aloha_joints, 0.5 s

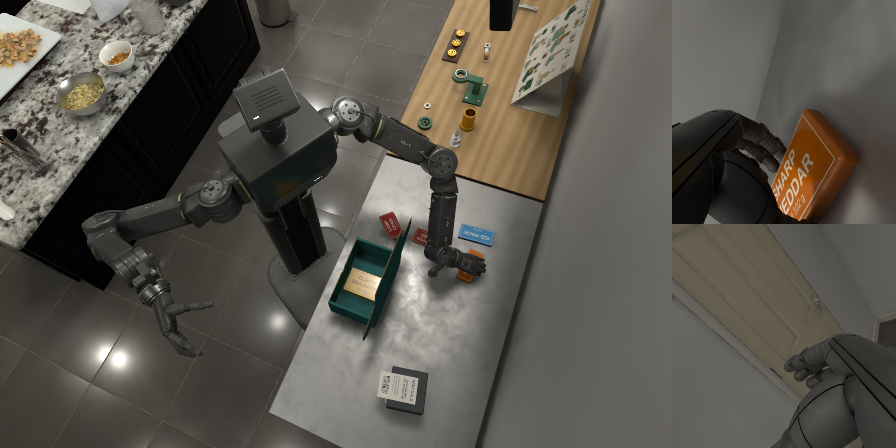R joints 100 117 -62 130 -85 47 -75, 387 -397 624, 71 68 -20, 66 -74 -15, 81, tips 13 -10 103, 18 89 104, 3 90 105, -11 90 102, -24 88 86. L joints 61 38 -111 71 22 -67 86, 532 359 16, -14 48 -87, -94 -35 -4, 53, tips 13 -6 105, 18 -71 105, 3 -71 106, -10 -66 102, -23 -68 92. Torso joints 913. Base. Camera 774 -243 1549, -39 20 -90, 60 80 -9
[1.056, 0.656, -1.929, 1.245, 0.390, -1.167, 1.499, 0.65, 0.013, -0.006, 0.105, 0.018, -0.071, 0.105, 0.003, -0.071, 0.106, -0.010, -0.066, 0.102, -0.023, -0.068, 0.092, 1.750, 2.046, -1.085, 2.277, -1.476, 0.812, -1.315, 1.00, 0.013, -0.010, 0.103, 0.018, 0.089, 0.104, 0.003, 0.090, 0.105, -0.011, 0.090, 0.102, -0.024, 0.088, 0.086, 0.913, 0.000, 0.000, 0.000]

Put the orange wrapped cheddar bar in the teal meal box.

[1.082, 0.687, -1.924, 1.306, 0.396, -1.198, 1.486, 0.44, 0.014, -0.018, 0.104, 0.018, -0.064, 0.105, 0.003, -0.066, 0.105, -0.010, -0.065, 0.102, -0.023, -0.067, 0.092, 1.751, 2.047, -1.085, 2.277, -1.475, 0.812, -1.316, 1.00, 0.013, -0.010, 0.103, 0.018, 0.089, 0.104, 0.003, 0.090, 0.105, -0.011, 0.090, 0.102, -0.024, 0.088, 0.086, 0.913, 0.000, 0.000, 0.000]
